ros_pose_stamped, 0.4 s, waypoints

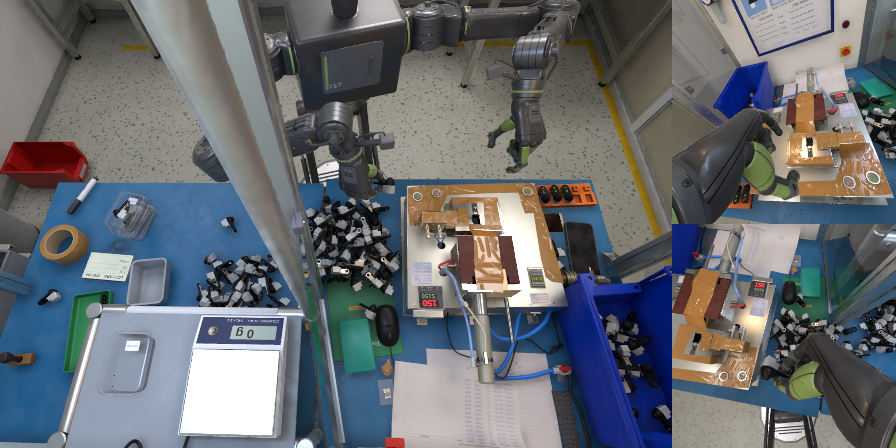R 439 -19 240, -27 60 -75, 76 -35 -55, 0, tips 16 38 124, 17 55 126, 6 45 65, -10 42 58, -22 41 52. L 460 261 272, 10 -29 -95, -99 -13 -6, 40, tips 16 -9 116, 15 -85 117, 7 -43 74, -10 -40 66, -21 -39 59. Base. Camera 862 -201 1014, -41 7 -91, 23 97 -3
right_pose: {position: {x: 0.4390, y: -0.0192, z: 0.2402}, orientation: {x: -0.821, y: -0.451, z: -0.030, w: 0.350}}
right_gripper: {position: 0.0000}
right_thumb: {thumb_x: 0.0158, thumb_y: 0.0380, thumb_z: 0.1244}
right_index: {index_x: 0.0171, index_y: 0.0551, index_z: 0.1262}
right_middle: {middle_x: 0.0062, middle_y: 0.0449, middle_z: 0.0649}
right_ring: {ring_x: -0.0100, ring_y: 0.0420, ring_z: 0.0576}
right_little: {little_x: -0.0220, little_y: 0.0415, little_z: 0.0523}
left_pose: {position: {x: 0.4600, y: 0.2607, z: 0.2718}, orientation: {x: 0.738, y: -0.657, z: 0.135, w: 0.076}}
left_gripper: {position: 0.0403}
left_thumb: {thumb_x: 0.0156, thumb_y: -0.0087, thumb_z: 0.1160}
left_index: {index_x: 0.0153, index_y: -0.0845, index_z: 0.1173}
left_middle: {middle_x: 0.0065, middle_y: -0.0435, middle_z: 0.0739}
left_ring: {ring_x: -0.0096, ring_y: -0.0401, ring_z: 0.0664}
left_little: {little_x: -0.0211, little_y: -0.0390, little_z: 0.0595}
base: {forward: 0.0000, left: 0.0000, turn_left: 0.000}

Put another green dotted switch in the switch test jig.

right_pose: {position: {x: 0.4431, y: 0.0690, z: 0.2430}, orientation: {x: -0.836, y: -0.271, z: 0.019, w: 0.476}}
right_thumb: {thumb_x: 0.0171, thumb_y: 0.0451, thumb_z: 0.1223}
right_index: {index_x: 0.0181, index_y: 0.0466, index_z: 0.1235}
right_middle: {middle_x: 0.0062, middle_y: 0.0449, middle_z: 0.0648}
right_ring: {ring_x: -0.0101, ring_y: 0.0418, ring_z: 0.0576}
right_little: {little_x: -0.0214, little_y: 0.0407, little_z: 0.0531}
left_pose: {position: {x: 0.4509, y: 0.1748, z: 0.2718}, orientation: {x: 0.768, y: -0.608, z: 0.177, w: 0.099}}
left_gripper: {position: 0.0402}
left_thumb: {thumb_x: 0.0156, thumb_y: -0.0085, thumb_z: 0.1159}
left_index: {index_x: 0.0153, index_y: -0.0840, index_z: 0.1175}
left_middle: {middle_x: 0.0065, middle_y: -0.0439, middle_z: 0.0731}
left_ring: {ring_x: -0.0096, ring_y: -0.0400, ring_z: 0.0662}
left_little: {little_x: -0.0209, little_y: -0.0390, little_z: 0.0595}
